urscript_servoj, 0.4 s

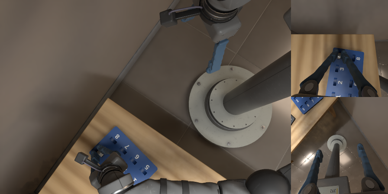R joints 110 41 -80 119 -111 128 -143, 391 -141 304, 0 0 -100, 0 -100 0, 124. L joints 73 2 -65 33 -120 78 -68, 750 -14 32, 19 -46 -87, -93 -37 0, 9. Camera 604 33 890, -7 -17 -98, -92 40 0
servoj([1.9117, 0.7108, -1.3950, 2.0739, -1.9375, 2.2292, -2.5016]) # right
rq_move(0) # right
servoj([1.2805, 0.0420, -1.1406, 0.5716, -2.0966, 1.3650, -1.1850]) # left
rq_move(237) # left

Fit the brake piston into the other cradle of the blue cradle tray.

servoj([1.2846, 0.0480, -1.1181, 0.5942, -2.1272, 1.3906, -1.1772]) # left
rq_move(241) # left
